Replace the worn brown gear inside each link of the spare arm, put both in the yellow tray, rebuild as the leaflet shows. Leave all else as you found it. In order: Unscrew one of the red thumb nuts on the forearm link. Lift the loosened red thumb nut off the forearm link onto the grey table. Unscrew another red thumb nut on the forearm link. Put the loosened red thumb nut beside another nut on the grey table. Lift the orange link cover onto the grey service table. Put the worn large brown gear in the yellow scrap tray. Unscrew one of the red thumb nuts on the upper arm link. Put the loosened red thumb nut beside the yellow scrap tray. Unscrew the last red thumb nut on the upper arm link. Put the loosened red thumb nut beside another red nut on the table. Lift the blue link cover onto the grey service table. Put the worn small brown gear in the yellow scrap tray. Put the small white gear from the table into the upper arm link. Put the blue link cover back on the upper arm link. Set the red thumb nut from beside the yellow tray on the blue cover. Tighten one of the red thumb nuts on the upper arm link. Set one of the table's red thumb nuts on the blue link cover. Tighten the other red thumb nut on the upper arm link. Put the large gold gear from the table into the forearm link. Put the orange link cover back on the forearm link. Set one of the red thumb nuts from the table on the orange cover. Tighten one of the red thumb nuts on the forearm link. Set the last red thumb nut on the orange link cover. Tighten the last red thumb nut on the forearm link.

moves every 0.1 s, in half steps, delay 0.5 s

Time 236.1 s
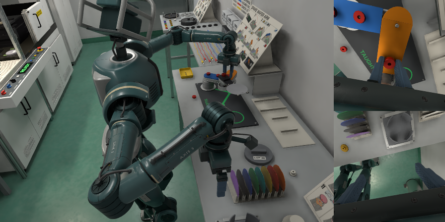C537 R521647363500600500508500400110e457618333 L568672550500600500590500456024e500621583

L499500501500390503500
L499500501500388503500e500494500
L499500501500388503500
L499500501499388504500
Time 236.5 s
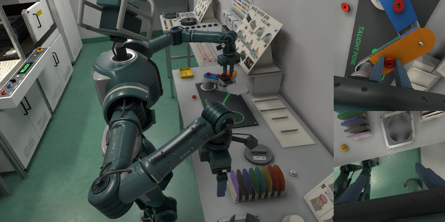C537 R521647363500600500508500400110e457618333 L568672550501600500593499536024e500621583

L499500501499388504500
L499500501499390501500
L499500501499388501500
L499500501499388501500
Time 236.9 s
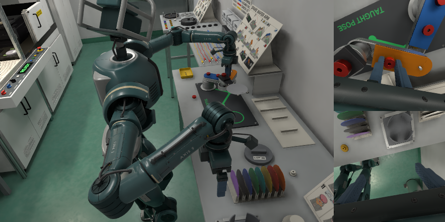C537 R521647363500600500508500400110e457618333 L568672550501600500538499592024e500621583

L499500501499388501500
L499500501500390503500
L499500501500388503500
L499500501500390503500e500496500
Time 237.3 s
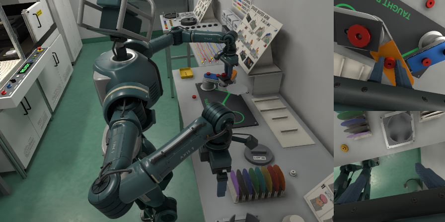C537 R521647363500600500508500400110e457618333 L568672550500600500459500591024e500621583

L499500501500390503500
L500500500500388503500
L500500500500396503510
L500500500500434503507
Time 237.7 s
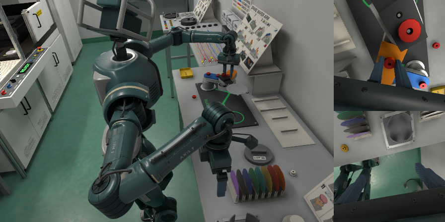C537 R521647363500600500508500400110e457618333 L568672550500600500405500532024e500622583

L500500500499476501500
hold
L500500500500508500500
L500500500500546500500
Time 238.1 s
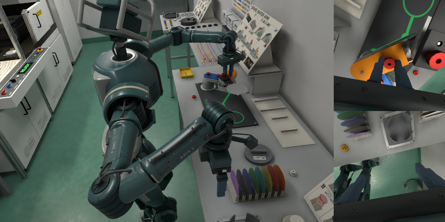C537 R521647363500600500508500400110e457618333 L568672550500600500412500453024e500622583

L500500500500588500500
L500500500500608500500
L500500500501612499500
L500500500500612497500
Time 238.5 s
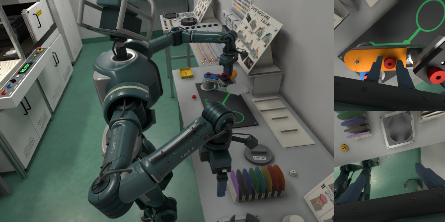C537 R521647363500600500508500400110e457618333 L568672550500600500429500429031e500622583

L500500500499612499500e497490503
L500500500499614499500
L500498500501612499500
L500500500501612499500
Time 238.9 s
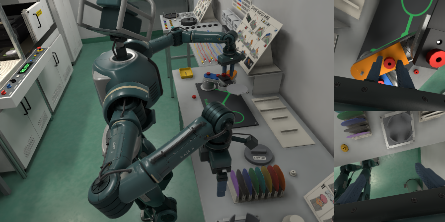C537 R521647363500600500508500400110e457618333 L568672550499600500403499475031e500622583

L500500500499612499500
L500500500499612499500
L500500500500612500500
L500500500501614499500
